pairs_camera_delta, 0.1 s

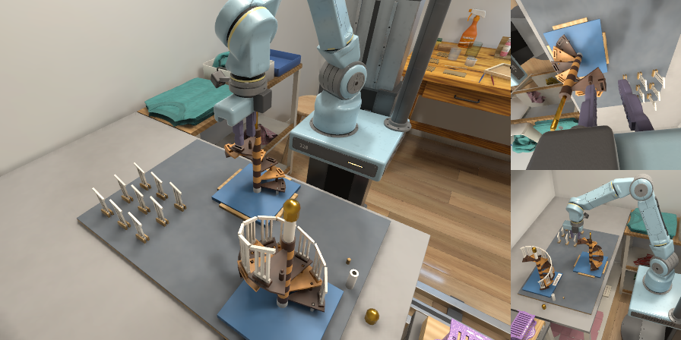R -12 -79 587, 1 77 63, -56 53 -64, 29. Base. Camera 566, -1 -77 -64

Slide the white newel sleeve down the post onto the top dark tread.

position x=+38 y=+28 z=-18 rotation rx=+0.0 ry=-1.7 rz=-1.4
